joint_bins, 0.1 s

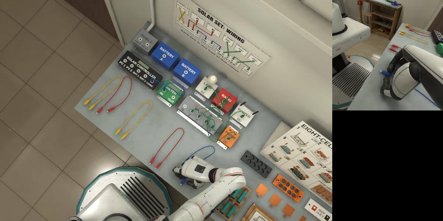R joints 17 31 102 -8 101 -152, 440 -50 -2, -37 -8 -92, -19 98 -1, 10, tips 25 44 154, 25 89 156, 9 62 105, -14 57 94, -30 55 85. Torso joints 431. Base. Camera 441 90 1404, 12 11 -99, 72 -70 1

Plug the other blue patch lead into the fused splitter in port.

128 128 128 128 128 128 17 128 128 128 128 127 128 128 128 128 128 128 128 128 128 128 128 128 128 128
